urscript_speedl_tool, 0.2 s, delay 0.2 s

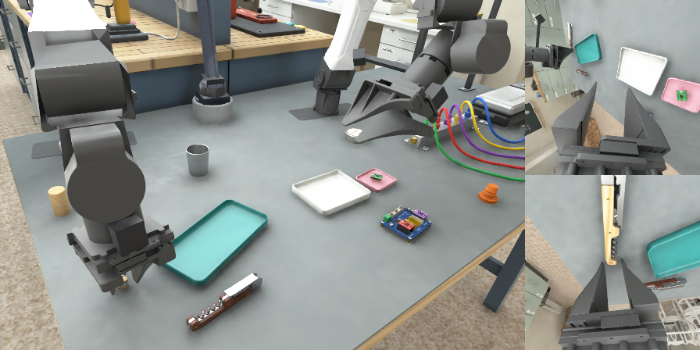R -155 366 327, 15 97 -17, 76 -1 64, 28. L 168 257 573, -60 71 -37, 63 70 32, 50. Camera 383, 3 53 85, 100 -5 0

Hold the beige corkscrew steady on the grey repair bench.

speedl(in_tool([-0.001, 0.000, 0.000, 0.00, 0.00, 0.00]), a=5) # right
rq_move(229) # right
speedl(in_tool([0.000, 0.000, 0.000, 0.00, 0.00, 0.00]), a=5) # left
rq_move(85) # left
